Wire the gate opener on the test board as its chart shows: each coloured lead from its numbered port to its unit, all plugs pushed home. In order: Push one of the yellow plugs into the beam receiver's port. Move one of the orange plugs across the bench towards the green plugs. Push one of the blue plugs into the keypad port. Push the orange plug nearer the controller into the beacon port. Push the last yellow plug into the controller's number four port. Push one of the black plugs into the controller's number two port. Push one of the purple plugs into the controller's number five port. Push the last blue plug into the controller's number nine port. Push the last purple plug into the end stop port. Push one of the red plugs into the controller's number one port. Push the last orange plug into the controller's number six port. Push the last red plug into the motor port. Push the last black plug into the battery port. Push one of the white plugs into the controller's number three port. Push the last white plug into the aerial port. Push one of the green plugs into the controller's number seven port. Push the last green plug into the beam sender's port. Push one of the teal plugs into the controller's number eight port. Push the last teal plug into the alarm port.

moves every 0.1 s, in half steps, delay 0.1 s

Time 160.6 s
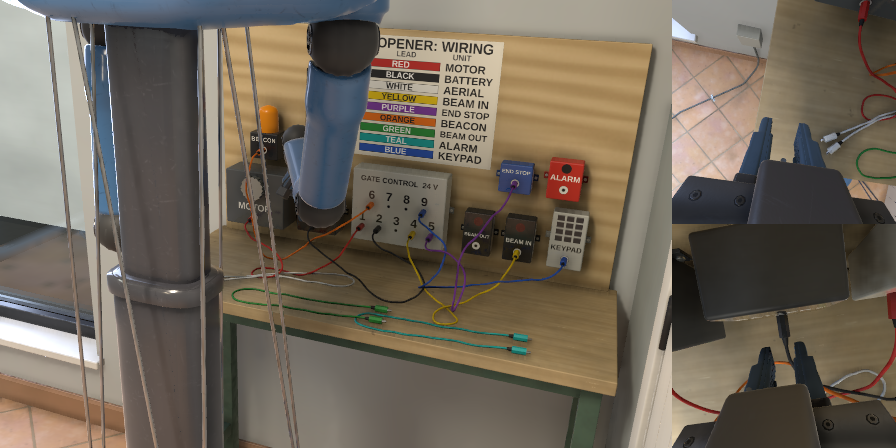C520 R486647667510594533596500472024e495609571 L406633648513592536594500465027e403616556

R453464427503442499500
R450476429502434501500
R449482436502432501500
R444488442502432501500
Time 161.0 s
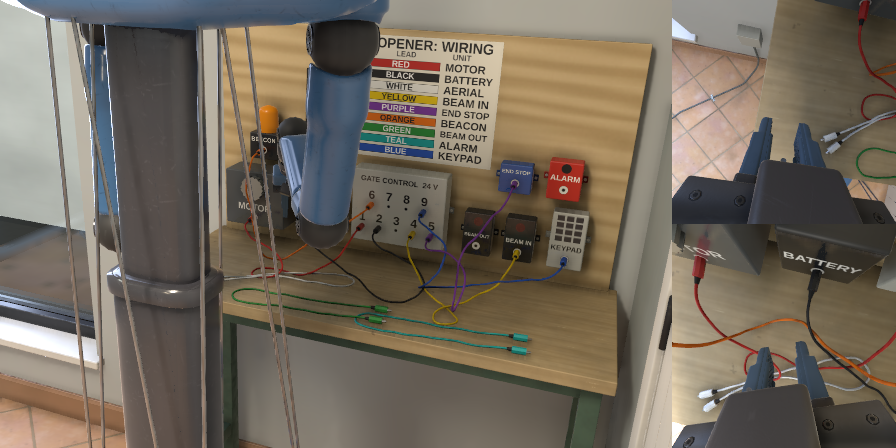C520 R475640651494593536598500519027e497614558 L406633648514592536594500465027e403616556

R441492447502432501500
R439494451502432501500
R438496455501432503500
R436498458501434503500
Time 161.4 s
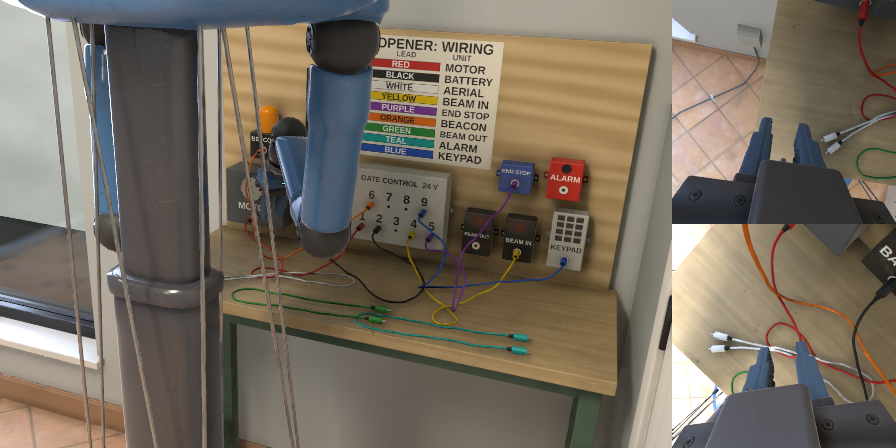C520 R462639640475592529576500565027e497615552 L406633648513592536594500465027e403616556

R435500460501434503500
R433506464501434503500
R434512466500434504500
R435524469500434504500
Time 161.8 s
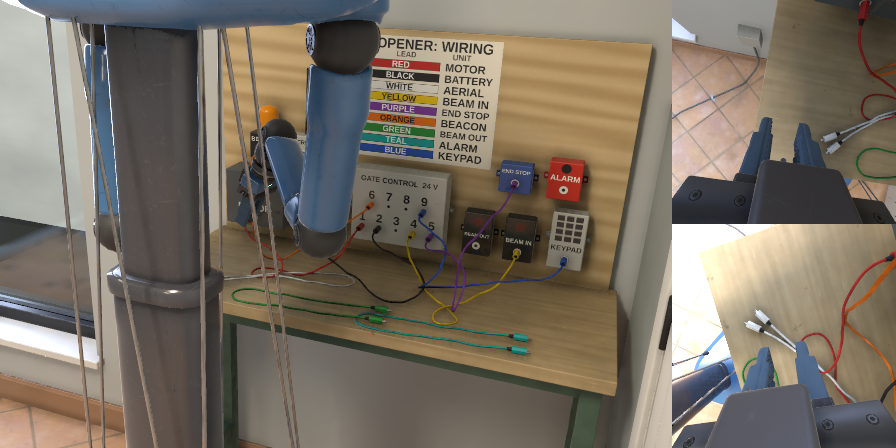C520 R447640632462592514535500594027e495614554 L406633648513592536594500465027e403616556

R439534471500434504500
R450548476501436503500
R460560481501440503500
R473566487500446504500
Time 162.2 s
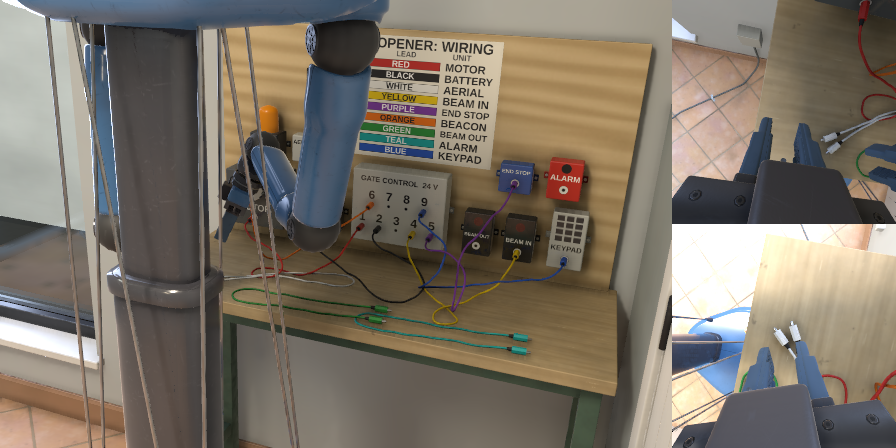C520 R435651627458591495487500599027e492613558 L406633648513592536594500465027e403616556

R485564490498456504500
R494556495499472502500
R496544498502488501500
R499524497
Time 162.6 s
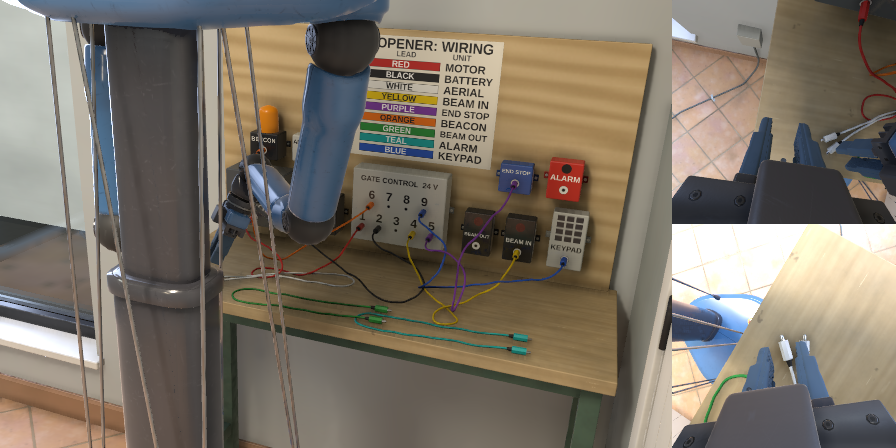C520 R433663626459590484464500593027e490612562 L406633648513592536594500465027e403616556

hold
hold
hold
R502506501500496500495
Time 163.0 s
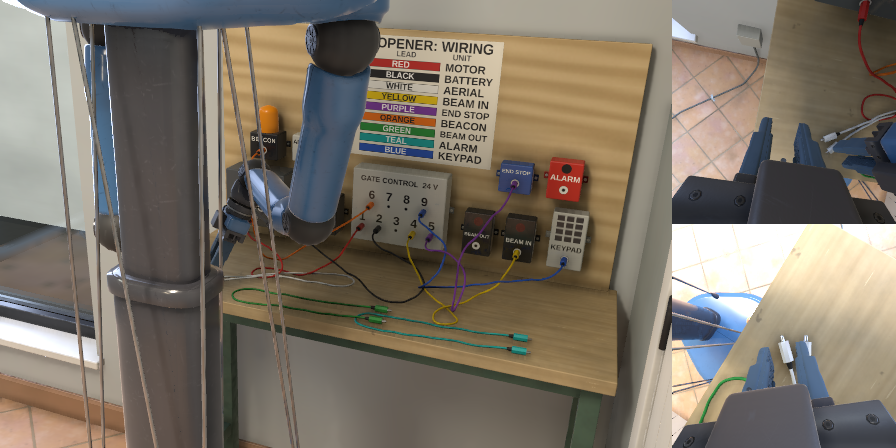C520 R433664625459590485465500594027e490612561 L406633648513592536594500465027e403616556

R504512500498490499500
R505512498498488499500
R504512497500490500500
R503522499500492500500
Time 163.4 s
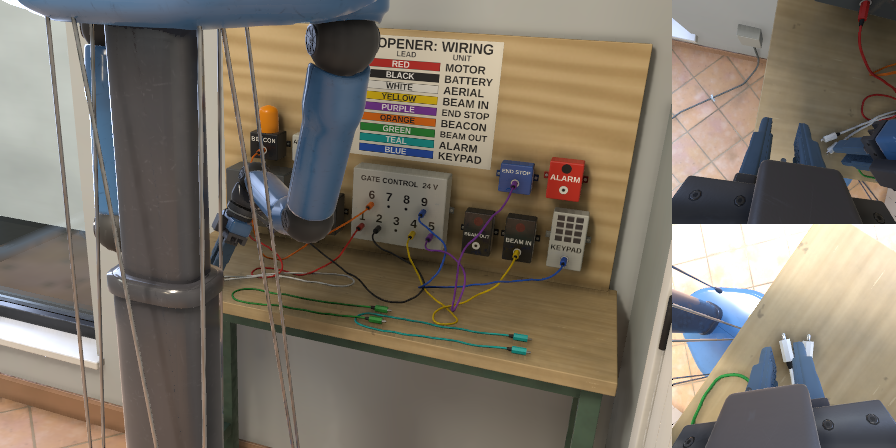C520 R434667625460590481457500591022e489611563 L406633648513592536594500465027e403616556

R503530499500494500500
R502530501
R500524500
R500516500
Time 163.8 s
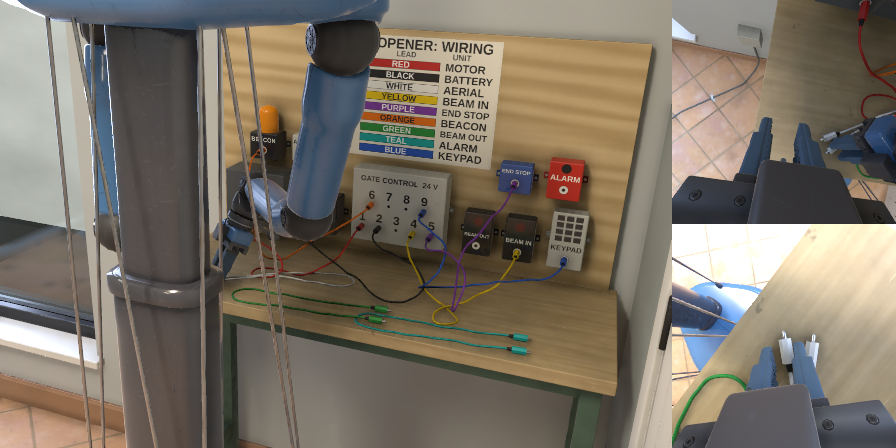C520 R434673625461590480455500589021e489610564 L406633648513592536594500465027e403616556

R501516498501500498479
hold
hold
hold
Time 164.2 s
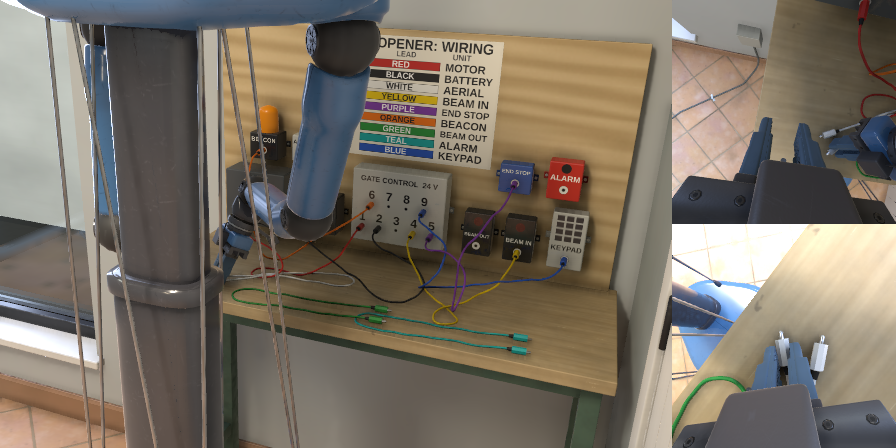C520 R434675625461590480455500589013e489611564 L406633648513592536594500465027e403616556

hold
hold
hold
hold
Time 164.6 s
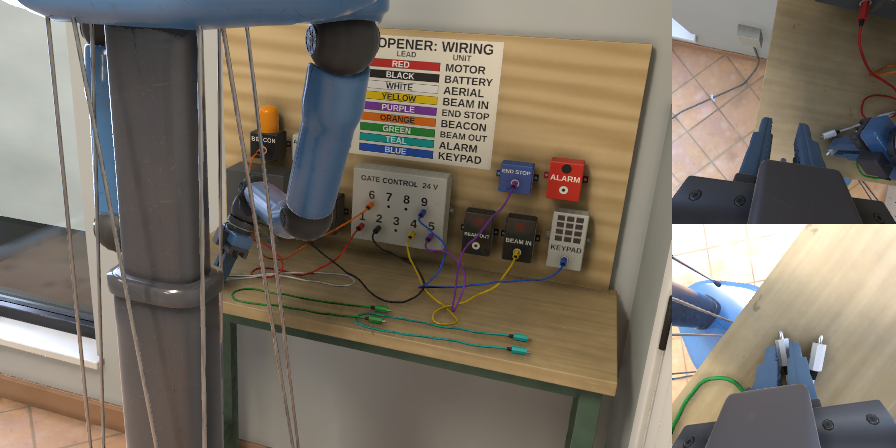C520 R434675625461590480455500589013e489611564 L406633648513592536594500465027e403616556

R502476501
R506450501500506500500
R517432502500520500500
R530422501499536502500
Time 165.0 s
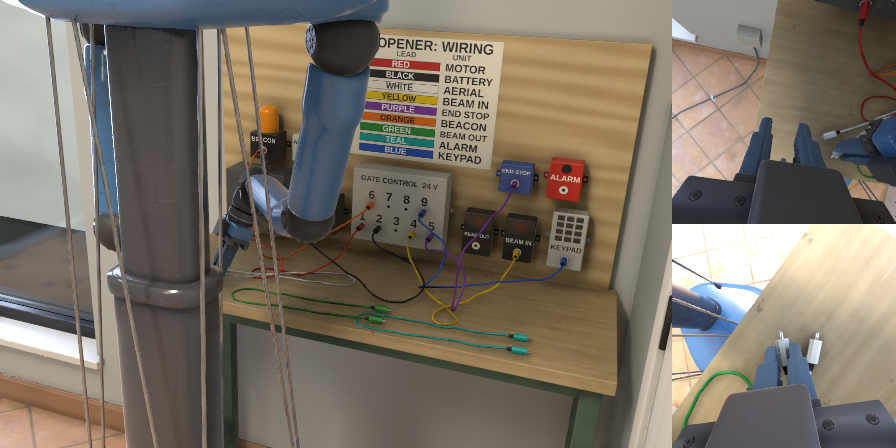C520 R436665626460590484461500592013e491612561 L406633649514592536594500465027e403616556

R552418503499550502500
R572422503498558499500
R586436506498564499500
R591450508500566500500
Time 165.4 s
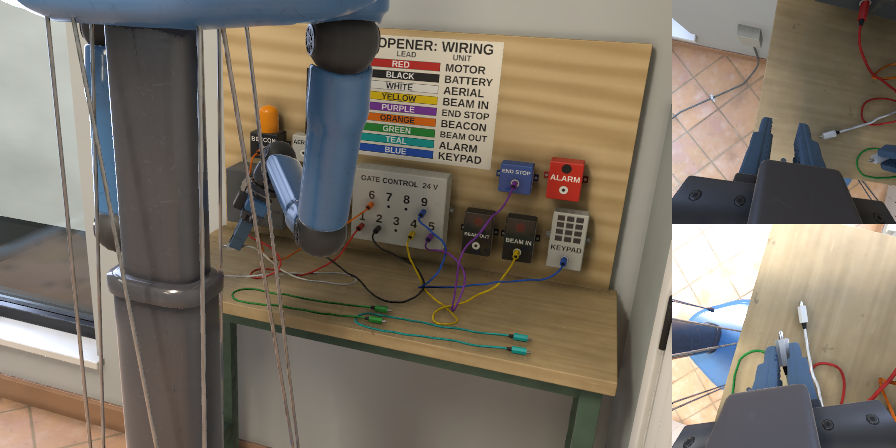C520 R451649626456590501503500600013e498615551 L406633648514592536594500465027e403616556

R593462509500566500500
R596472508498566499500
R598480509500568500500
R598484509500568500500
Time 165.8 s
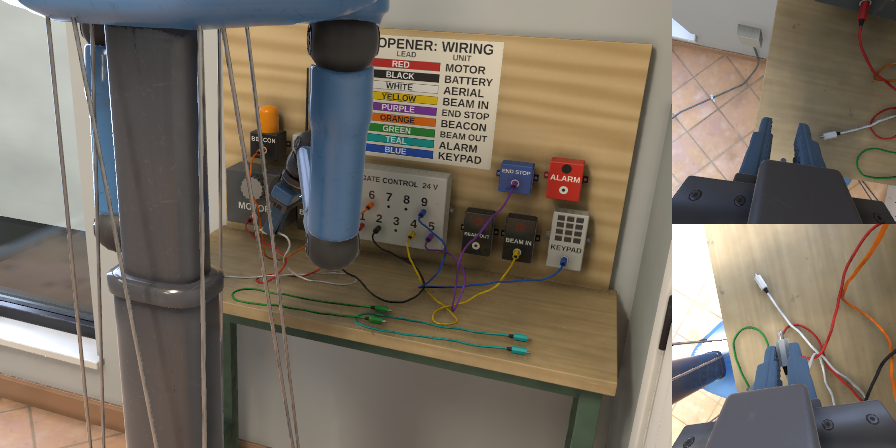C520 R471642628462590522551500586013e502617540 L406633648514592536594500465027e403616556

R598488509500566500500
R599492510500566500500
R601498511499568497500
R604500514499568497500
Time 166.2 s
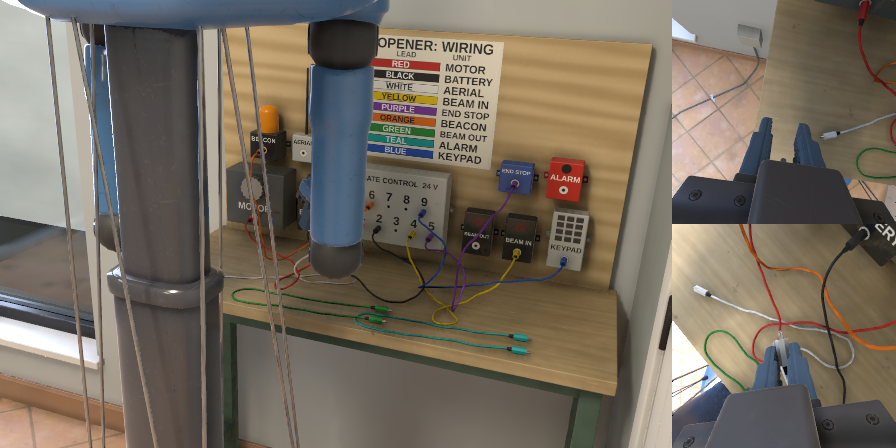C520 R493640630477590538586501551013e503617534 L406633648514592536594500465027e403616556

R606504515501566498500
R609506519501566498500
R610510526500566500500
R610516535500566500500
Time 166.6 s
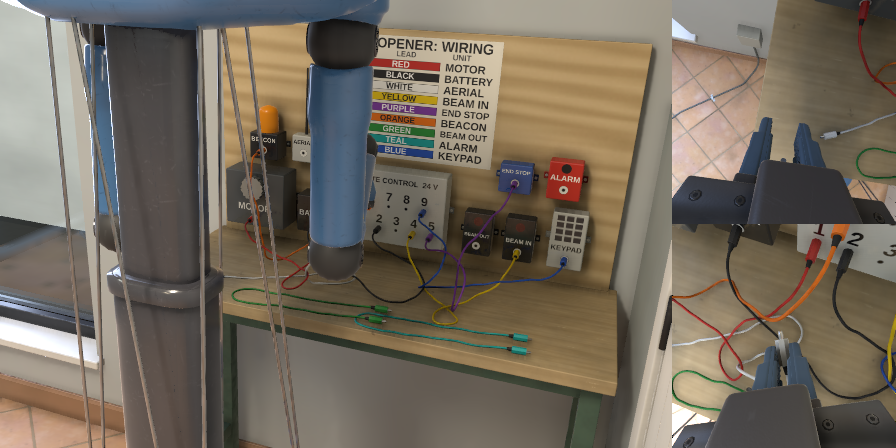C520 R516641634498590544600501503013e503617535 L406633648514592536594500465027e403616556

R600522546499560497500
R586528557499550497500
R561536558501532498500
R538538554501516498500
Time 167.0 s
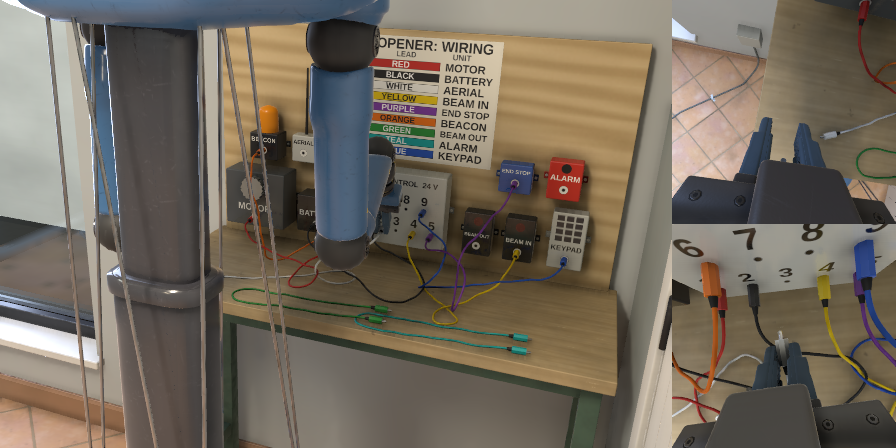C520 R535647645514590542594500467013e506616547 L406633648513592536594500465027e403616556

R525532545
R516522536500502500500
R508512521
hold
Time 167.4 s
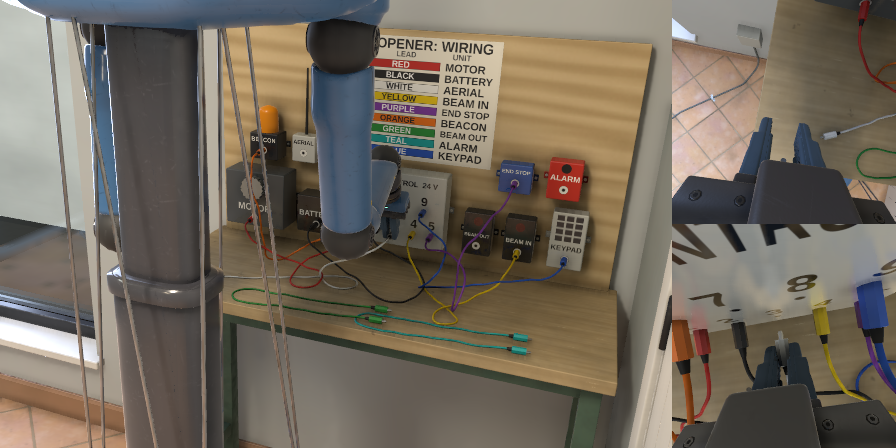C520 R539653653516590541593500464013e508615553 L406633648513592536594500465027e403616556

hold
hold
hold
R501500507
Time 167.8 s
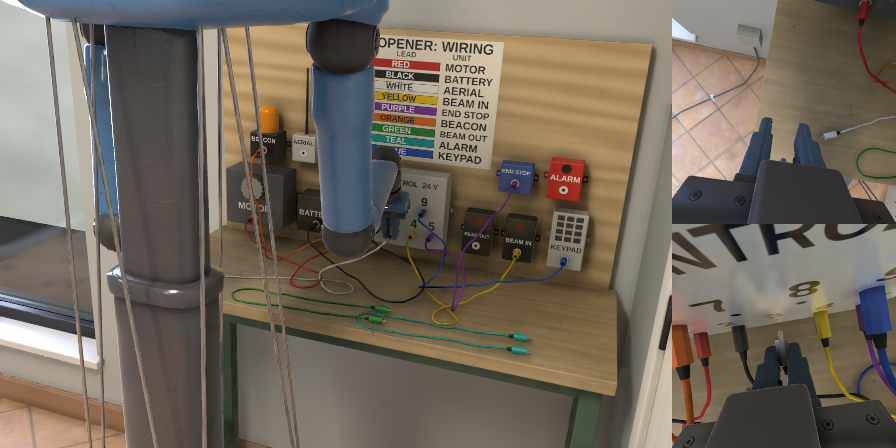C520 R539653653516590541593500464013e508615553 L406633648513592536594500465027e403616556

R505502513
R505500513
R504500511
R504500511501502498500
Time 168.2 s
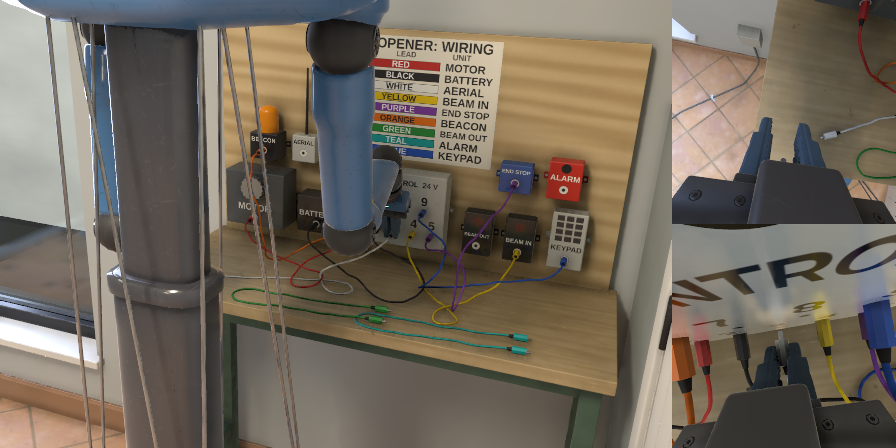C520 R540653656516590541593500464013e509614556 L406633648513592536594500465027e403616556

R504498511
R504498511
R506500516
R507500519
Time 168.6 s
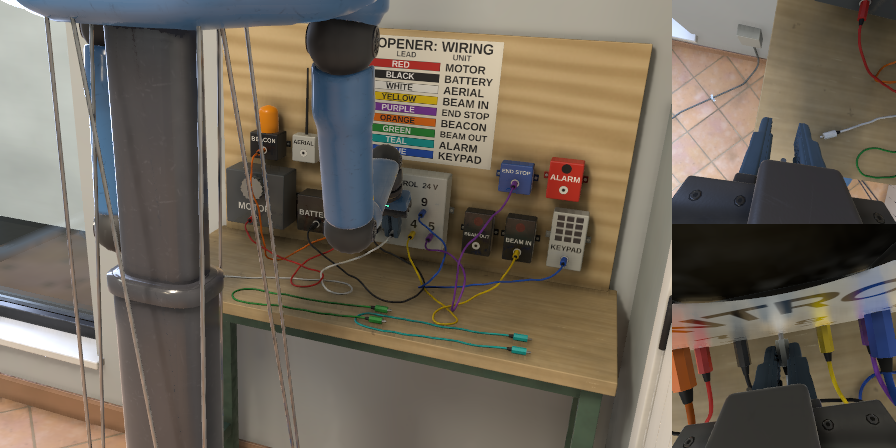C520 R540653657516590540593500463013e510613558 L406633648514592536594500465027e403616556

R507500519
R508500521
R508500524
hold
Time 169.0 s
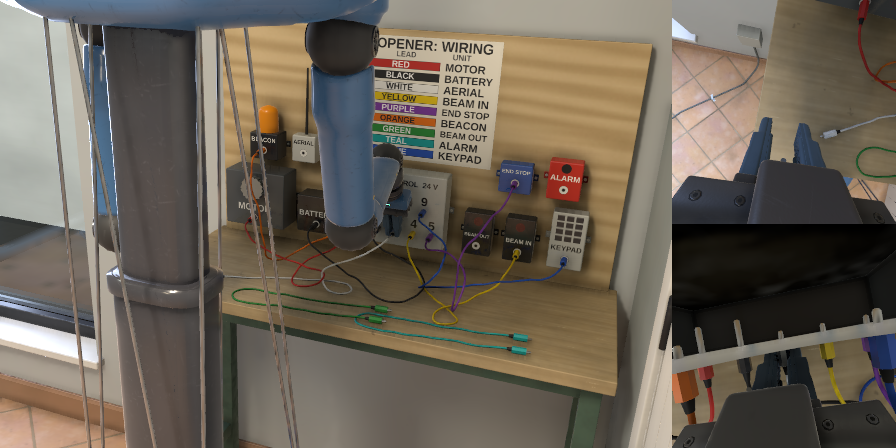C520 R541653658516590540593499463013e510613560 L405633648514592536594500465027e403616556

hold
R504500511
R501500503
R500500500
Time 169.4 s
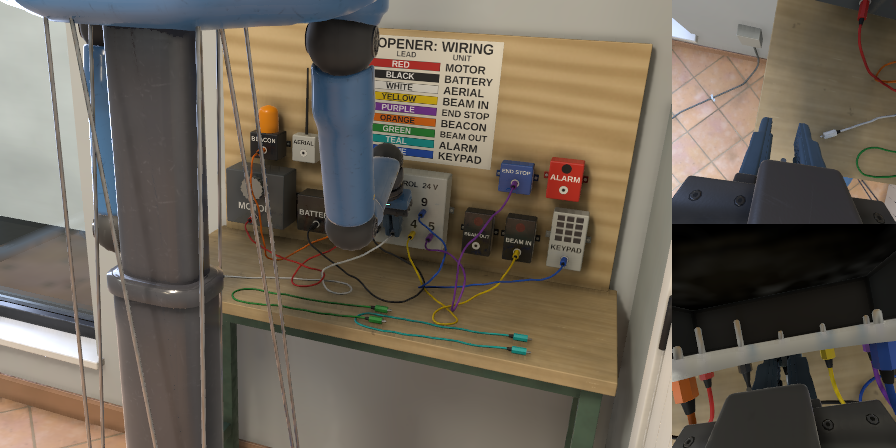C520 R541653658516590540593499463013e510613559 L406633648513592536594500465027e403616556

R497500496
hold
hold
R500500500
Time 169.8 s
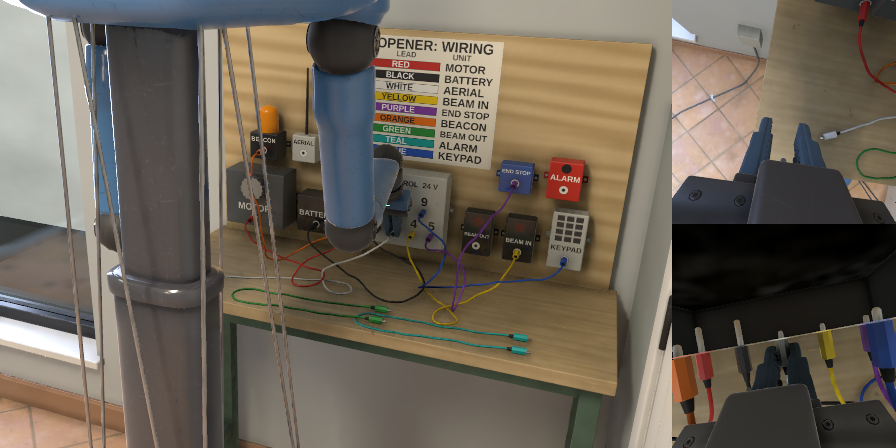C520 R541653658517589541593499463013e510613558 L406633648513592536594500465027e403616556

R499500502499498502511
R501500503
hold
R499500502
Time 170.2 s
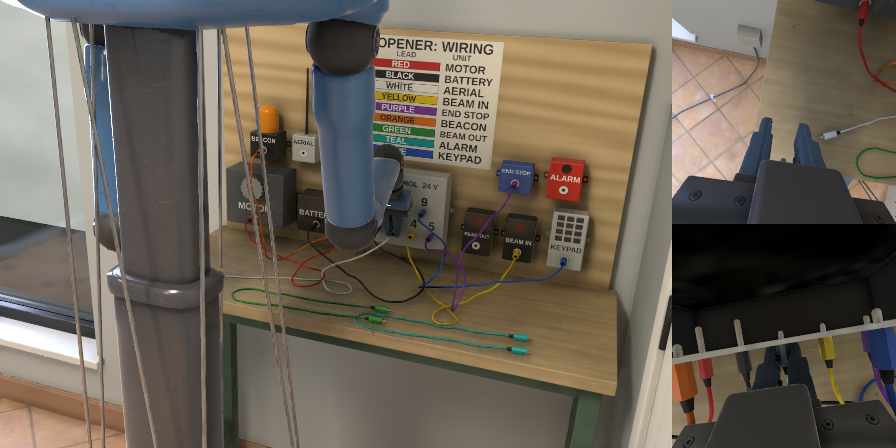C520 R541653658516590541593500464021e510613559 L406633648513592536594500465027e403616556

hold
hold
R500496496
R493484481
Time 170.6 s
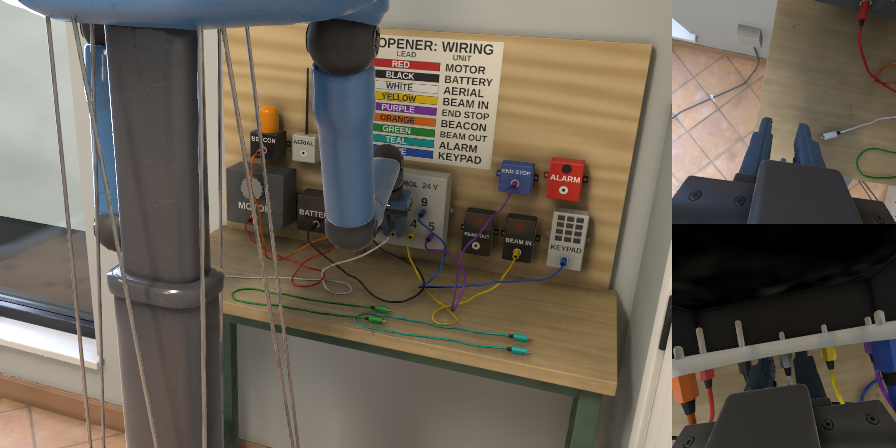C520 R541653658516590541593500464024e510613558 L406633648513592536594500465027e403616556

R487468467
R478456454500496500503
R468452442500488500500
R452456433500474500500
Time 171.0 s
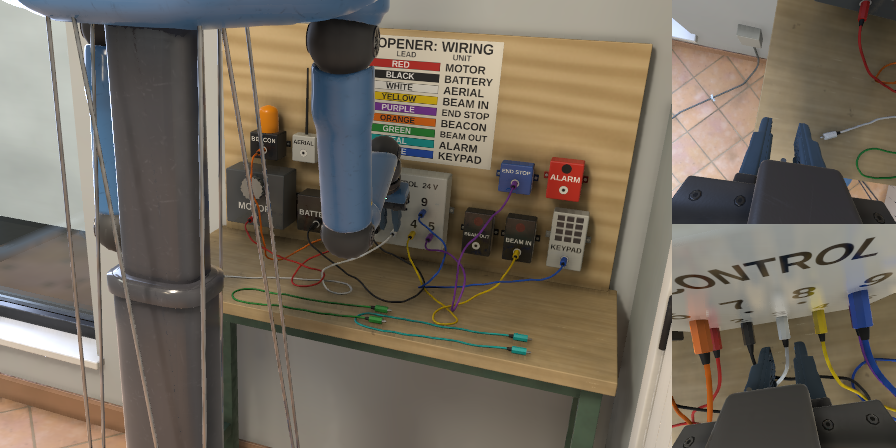C520 R536644649514590542595500468026e507615550 L406633648513592536594500465027e403616556

R434462429500462500500
R417472433500454500500
R404482445500450500500
R395490461500444500500
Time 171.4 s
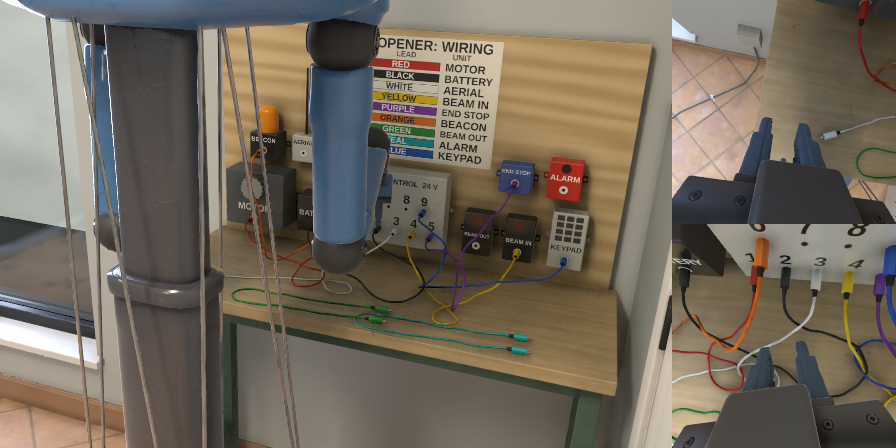C520 R519638635500589545600500500027e503617537 L406633648513592536594500465027e403616556

R387494472502442501500
R384498482501440503500
R384500488499438502500
R383500495499436502500
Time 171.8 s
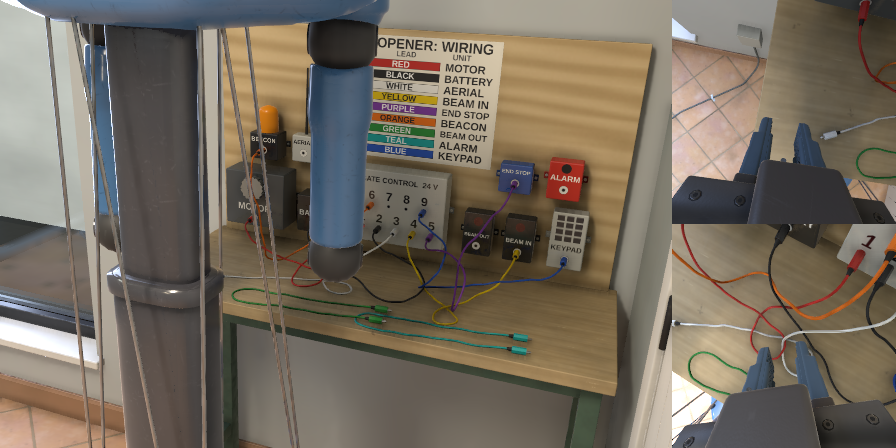C520 R494637630481589541590499543027e503617533 L406633648513592536594500465027e403616556

R383502499501434503500
R384506502501434503500
R386510503499436502500
R385516505499438502500
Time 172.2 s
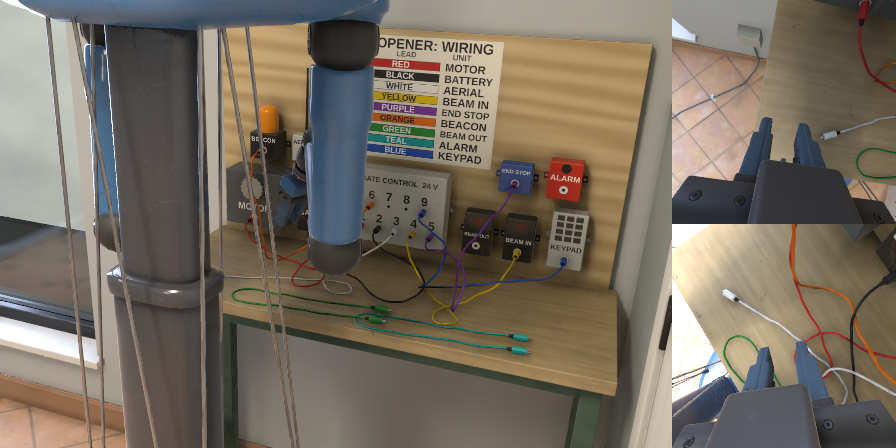C520 R469638630464589527560500580027e501617541 L406633648513592536594500465027e403616556

R387522508501440503500
R392530508501442503500
R396538508501444503500
R410550508501450503500
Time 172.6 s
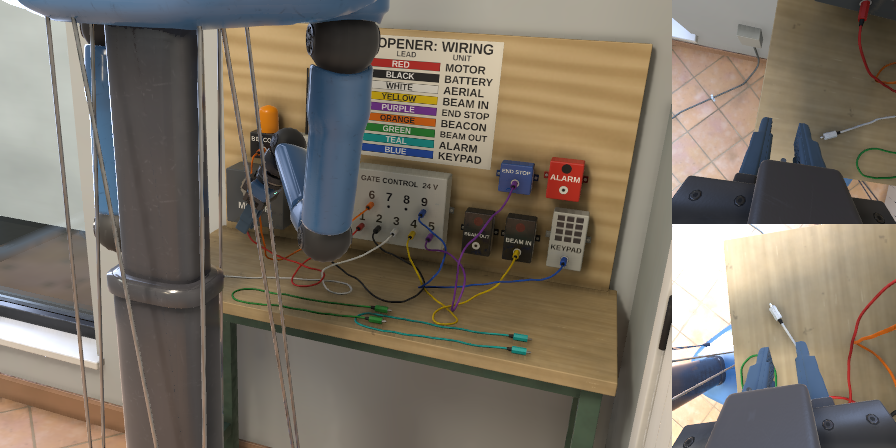C520 R445645632455589509520500598027e496615553 L406633648513592536594500465027e403616556

R425560508499456502500
R446564505500464500500
R465560503502474501500
R482554500502484501500
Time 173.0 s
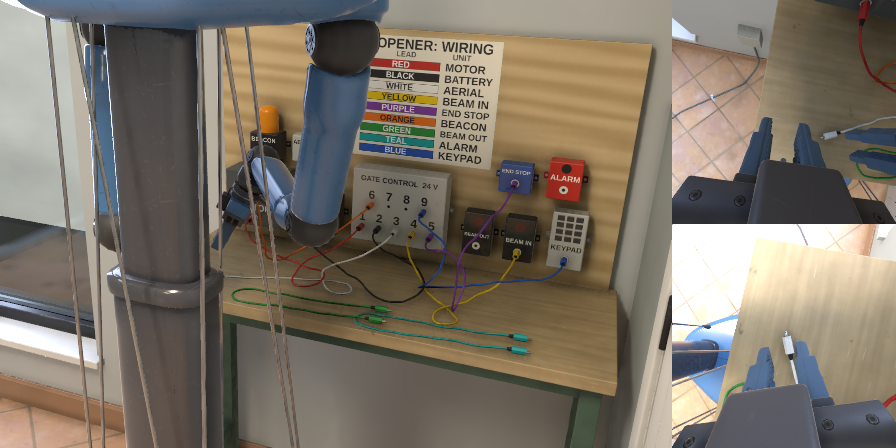C520 R433658633454589496492500600027e491612561 L406633648513592536594500465027e403616556

R493542501
R497524501
hold
R500500500500500500500
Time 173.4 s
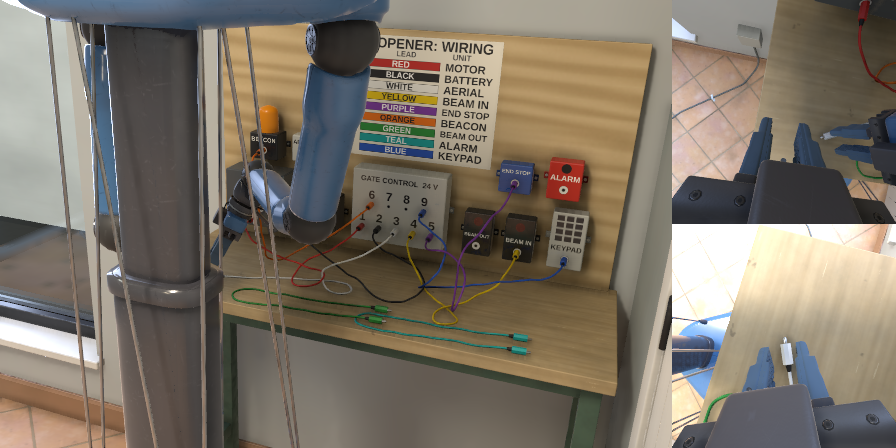C520 R432664633454588495490500599027e490611562 L406633648513592536594500465027e403616556

hold
R503502499
R504510500
R504522500500502500500
R504530500499504502500
R506532501
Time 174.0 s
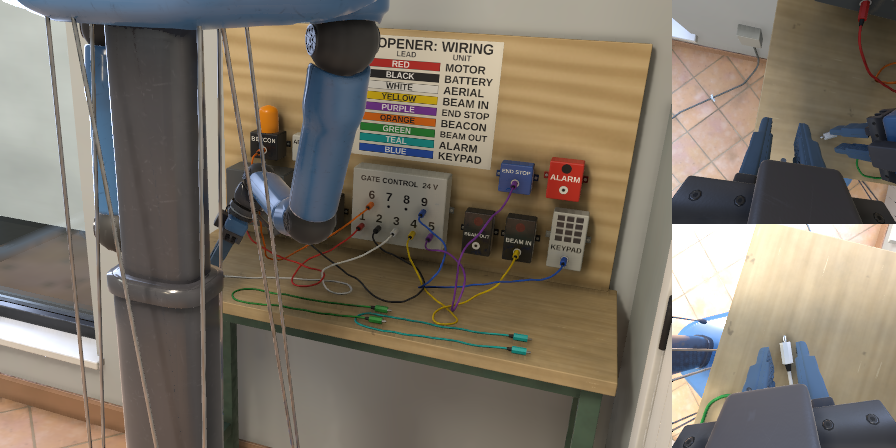C520 R432668633453588495490500600027e491612562 L406633648513592536594500465027e403616556

R504528502500502500500
R500524500
R498518499
R500510500
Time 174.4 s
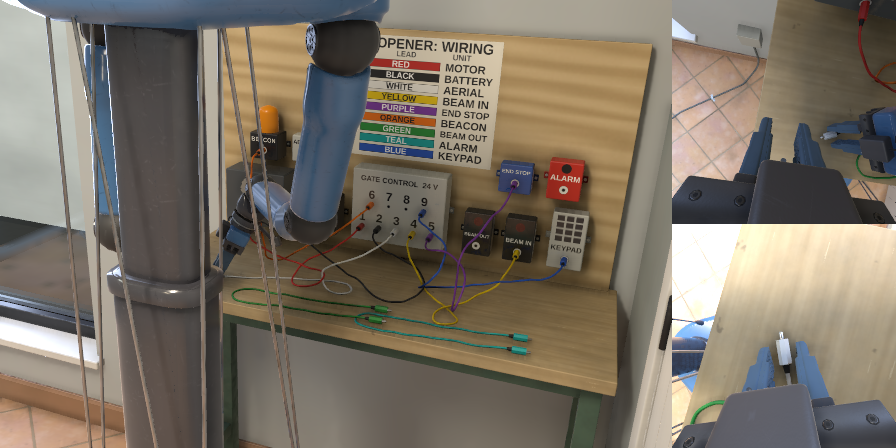C520 R433674633453588496492501600027e491611562 L406633648513592536594500465027e403616556

hold
hold
R500498500500500500473
hold
hold
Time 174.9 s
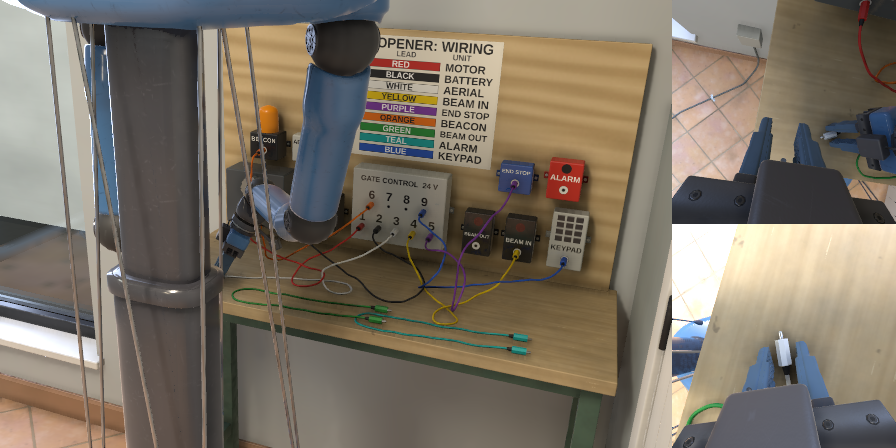C520 R433674633453588496492500600027e491611562 L406633648513592536594500465027e403616556

hold
hold
hold
hold
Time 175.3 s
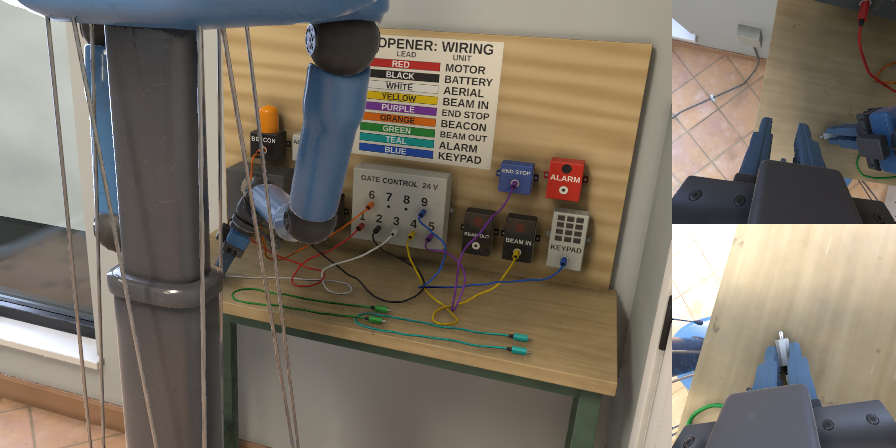C520 R433674633453588496492500600013e491611562 L406633648513592536594500465027e403616556

hold
R504476497500502500500
R510450498500508500500
R518428500500522500500
R526412501500540500500
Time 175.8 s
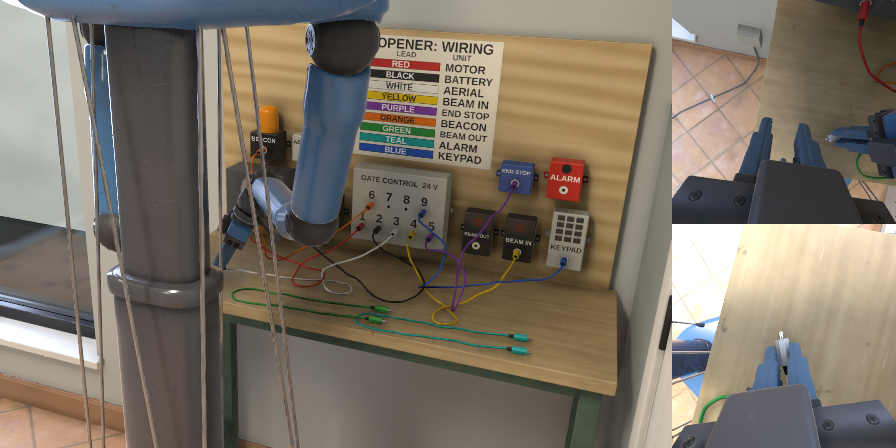C520 R435665633453588500500500600013e492613559 L406633648514592536594500465027e403616556

R539404503500554500500
R547402505500562500500
R554408508500566500500
R559416511499568502500
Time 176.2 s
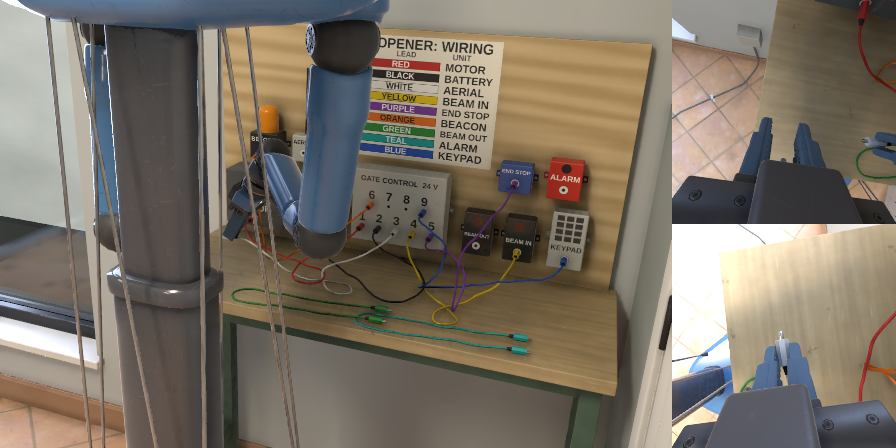C520 R445644634458588521544500590013e496615550 L406633648514592536594500465027e403616556

R564424515499570502500
R566428520500570500500
R566430525501568498500
R564432533499568497500
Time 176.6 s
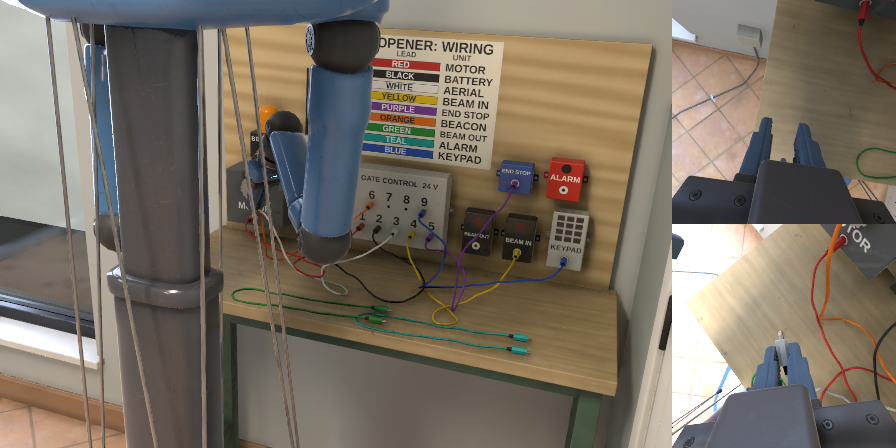C520 R459627638473588540583500556013e497616549 L406633648513592536594500465027e403616556

R558432546500570500500
R551434560500570500500
R542442578500568500500
R533450593501568498500
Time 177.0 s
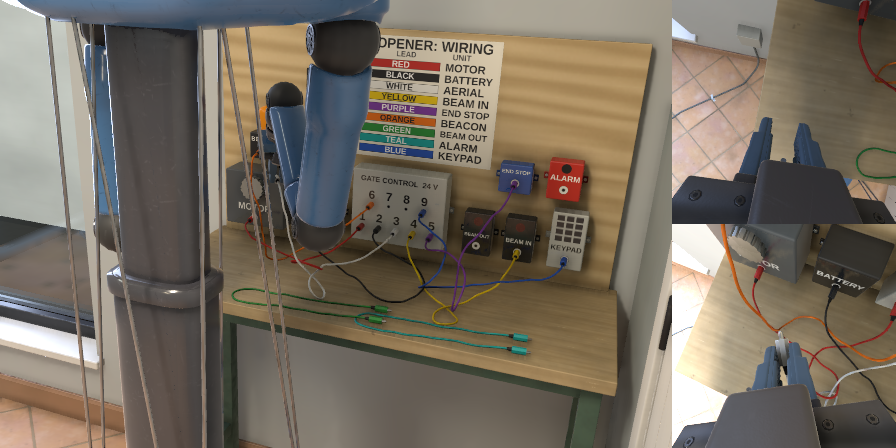C520 R471613650496588548600501508013e493612563 L406633648513592536594500465027e403616556

R526464599501564498500
R523476600501554498500
R520492592501538498500
R518506578500520500500
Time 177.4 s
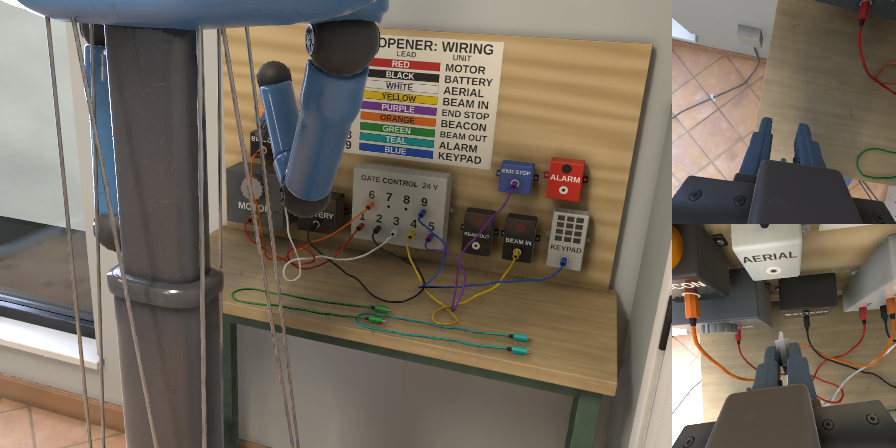C520 R476608672516588545595499468013e487601582 L406633648513592536594500465027e403616556

R516514559502508501500
R513516542
R508510521
R504504506
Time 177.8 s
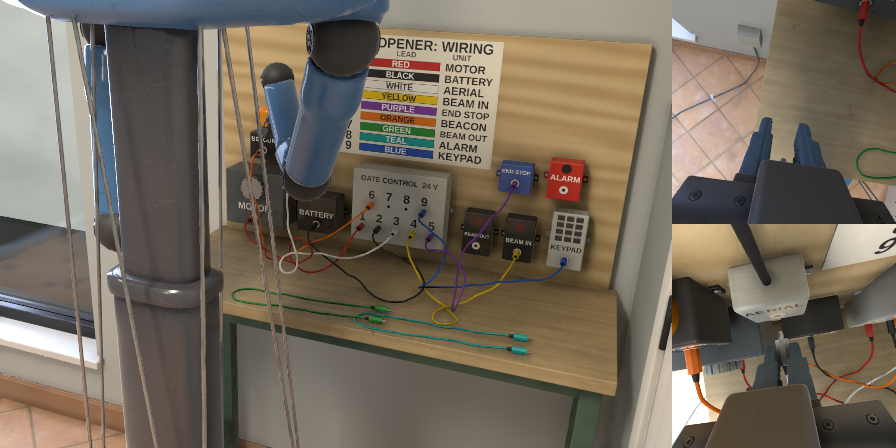C520 R479611681517588545593500464013e487598587 L406633648513592536594500465027e403616556

hold
hold
hold
R501500507
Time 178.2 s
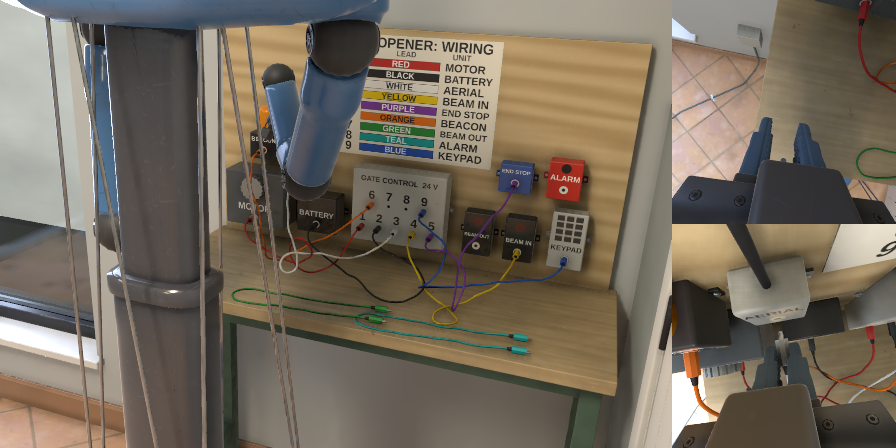C520 R479611681517588545593500464013e488598587 L406633648513592536594500465027e403616556

R504500515501502498500
R506498516
R503498512
R502498510
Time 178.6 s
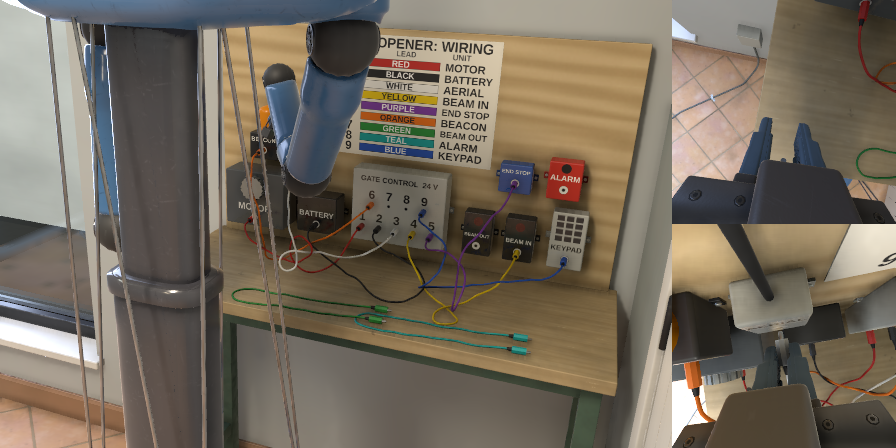C520 R480611684518587545593499463013e487596589 L406633648513592536594500465027e403616556

R504498511
R505500513502498501500
R506500516
R505500518
